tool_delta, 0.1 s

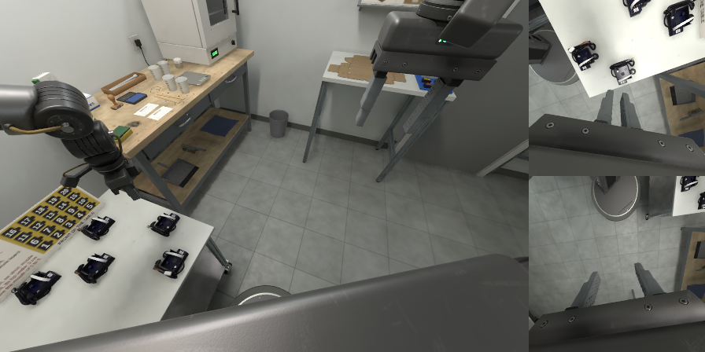R 190 160 240, 0 100 0, -96 0 27, 62. L -406 467 303, -6 100 -5, -59 1 81, 14. Base. Head -9 51. Camera 1466, 0 78 63, 100 0 0

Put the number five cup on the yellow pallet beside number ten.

R500499500 L548543532500500484500 E499500
